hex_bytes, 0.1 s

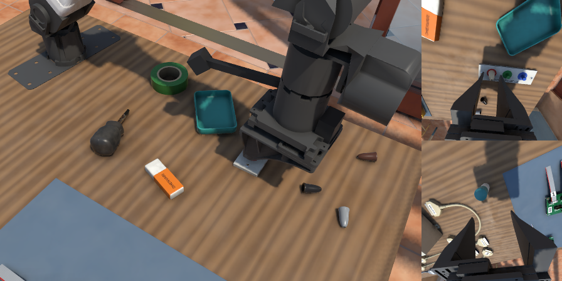R -368 327 -89, -5 100 2, 68 2 73, 75. L 75 419 358, -2 100 2, 58 0 81, 32. Camera 448, 2 75 66, 100 -3 0

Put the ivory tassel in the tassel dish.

80080080080080080000080480081F80080080092E
